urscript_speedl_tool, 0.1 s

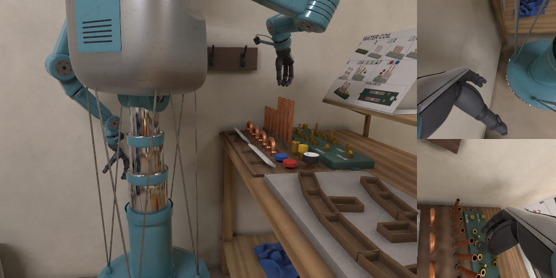R 293 70 1177, -8 99 -13, 68 15 72, 22, tips 15 28 124, 21 66 126, 4 66 125. L -395 455 1167, -27 85 -44, -44 -52 -73, 96, tips 15 12 123, 21 -106 124, 4 -106 125. Base. Camera 1078, 0 25 97, 100 0 0

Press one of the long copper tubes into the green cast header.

speedl(in_tool([0.031, -0.008, 0.079, 0.00, 0.00, 0.00]), a=5) # right
rq_move(194) # right
set_thumb([0.000, 0.000, 0.000]) # right
set_index([0.000, 0.000, 0.000]) # right
set_middle([0.000, 0.000, 0.000]) # right
speedl(in_tool([0.000, 0.000, 0.000, 0.00, 0.00, 0.00]), a=5) # left
rq_move(0) # left
set_thumb([0.000, 0.000, 0.000]) # left
set_index([0.000, 0.000, 0.000]) # left
set_middle([0.000, 0.000, 0.000]) # left
set_base([0.000, 0.000, 0.00])
